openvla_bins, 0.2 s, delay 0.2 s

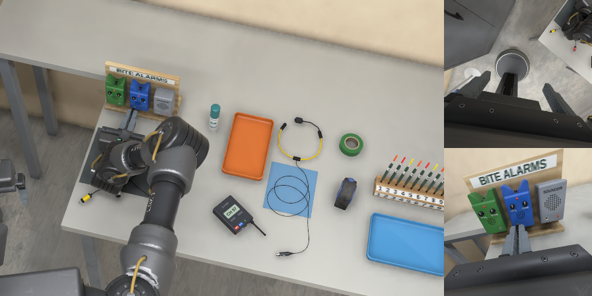R -236 -85 1935, 19 -75 63, 98 22 -3, 6. L -442 104 1426, -8 51 86, 98 -10 16, 110. Camera 1686, 8 -51 -86

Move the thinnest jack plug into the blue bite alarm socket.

128 126 129 128 128 128 1 128 128 128 128 128 128 255
